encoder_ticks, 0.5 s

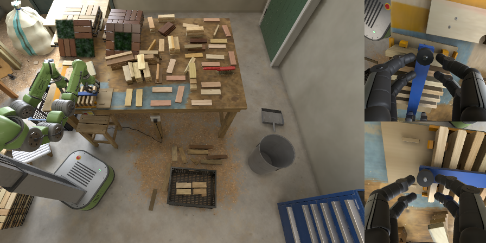R joints -23 34 34 32 137 125 32, 607 27 856, 0 0 -100, -60 80 0, 34, tips 18 -25 147, 18 25 147, -18 24 147, -18 -25 147. L joints -2 -9 59 64 118 151 -20, 503 181 855, 1 -1 -100, 76 65 0, 35, tips 19 25 147, 18 -25 147, -18 -25 146, -18 25 147. Torso joints 674. Base. Camera 127 -971 2091, 40 20 -89, 47 -88 2
1786,2435,2435,2413,3602,3465,2416,34,18,-25,147,18,25,147,-18,24,147,-18,-25,147,2024,1946,2720,2781,3386,3768,1819,35,19,25,147,18,-25,147,-18,-25,146,-18,25,147,674,0,0,2048

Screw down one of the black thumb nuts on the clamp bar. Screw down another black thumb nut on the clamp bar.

1769,2370,2488,2448,3577,3502,1614,34,18,-25,147,18,25,147,-18,25,147,-18,-25,147,2054,1966,2693,2793,3370,3782,2566,35,19,26,147,18,-25,147,-18,-24,146,-18,25,147,674,0,0,2048
